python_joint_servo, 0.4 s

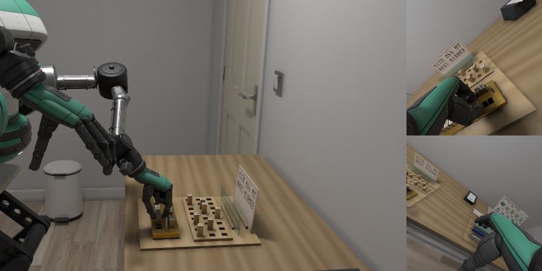R joints -35 70 87 117 90 -98 7, 338 -480 339, 0 0 -100, 100 0 0, 96, tips 15 -12 123, 21 106 124, 4 106 125, -13 107 122, -28 104 102. L joints 103 9 -114 99 51 -74 108, 489 -64 52, 3 1 -100, -100 -8 -3, 6, tips 15 -32 124, 16 -60 126, 6 -45 63, -10 -43 56, -22 -42 51. Torso joints 240. Base. Camera 470 -1180 579, 11 96 -26, 99 -11 4
right.servo_j([-0.614, 1.221, 1.519, 2.043, 1.570, -1.705, 0.124])
right.gripper.move(0.096)
right.move_thumb(0.015, -0.012, 0.123)
right.move_index(0.021, 0.106, 0.124)
right.move_middle(0.004, 0.106, 0.125)
right.move_ring(-0.013, 0.107, 0.122)
right.move_little(-0.028, 0.104, 0.102)
left.servo_j([1.799, 0.159, -1.992, 1.732, 0.894, -1.291, 1.880])
left.gripper.move(0.006)
left.move_thumb(0.015, -0.032, 0.124)
left.move_index(0.016, -0.060, 0.126)
left.move_middle(0.006, -0.045, 0.063)
left.move_ring(-0.010, -0.043, 0.056)
left.move_little(-0.022, -0.042, 0.051)
torso.move(0.240)
base.move(0.000, 0.000, 0.000)

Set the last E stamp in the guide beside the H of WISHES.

left.servo_j([1.815, 0.169, -1.973, 1.743, 0.912, -1.303, 1.865])
left.gripper.move(0.008)
left.move_thumb(0.015, -0.030, 0.124)
left.move_index(0.015, -0.063, 0.126)
left.move_middle(0.006, -0.043, 0.068)
left.move_ring(-0.010, -0.042, 0.059)
left.move_little(-0.021, -0.039, 0.054)
